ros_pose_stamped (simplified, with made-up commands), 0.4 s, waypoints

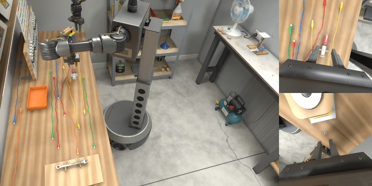R 596 -292 976, 1 0 -100, 99 -15 1, 24. L 438 166 963, 16 -30 -94, -89 -46 0, 40. Base. Camera -222 1304 2050, 7 -68 -73, -97 -22 12
right_pose: {position: {x: 0.5956, y: -0.2917, z: 0.9757}, orientation: {x: 0.758, y: 0.652, z: 0.004, w: 0.003}}
right_gripper: {position: 0.0239}
left_pose: {position: {x: 0.4383, y: 0.1662, z: 0.9632}, orientation: {x: 0.841, y: -0.513, z: 0.147, w: 0.088}}
left_gripper: {position: 0.0403}
base: {forward: 0.0000, left: 0.0000, turn_left: 0.000}

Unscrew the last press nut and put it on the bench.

right_pose: {position: {x: 0.5986, y: -0.2603, z: 1.0757}, orientation: {x: 0.920, y: 0.391, z: 0.001, w: -0.003}}
left_pose: {position: {x: 0.4381, y: 0.1659, z: 0.9640}, orientation: {x: 0.841, y: -0.512, z: 0.151, w: 0.092}}
base: {forward: 0.0001, left: 0.0000, turn_left: 0.000}
